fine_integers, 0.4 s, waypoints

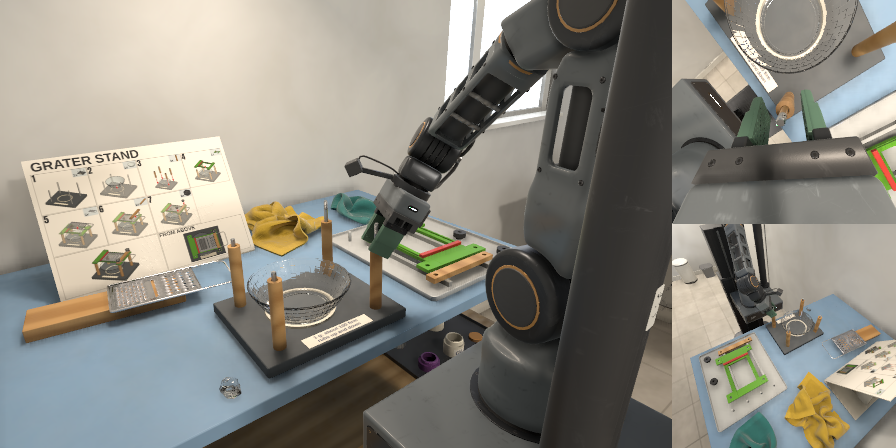R 355 16 1000, 23 45 -86, 89 -45 1, 40. Base. Camera -163 477 1305, 76 -54 -36, -59 -81 -2
35500,1641,100006,-23817,-14721,-6491,4025,0,0,0

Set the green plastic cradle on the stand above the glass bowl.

36721,-1846,104933,-22917,-17116,-6214,4025,3,0,3
